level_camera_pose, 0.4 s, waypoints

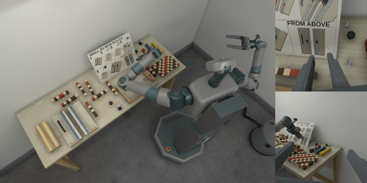R 789 1168 1122, -97 7 23, 24 19 95, 128. L 43 1348 1065, -51 77 39, 61 0 79, 30. Base. Camera 1472, 2 88 47, 100 -2 0
R697792530403507523524519595128 L511837516449577539561500579030 B500500500

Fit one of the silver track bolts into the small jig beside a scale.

R697792531403507523524519595128 L510837516449577539561500579030 B499492489
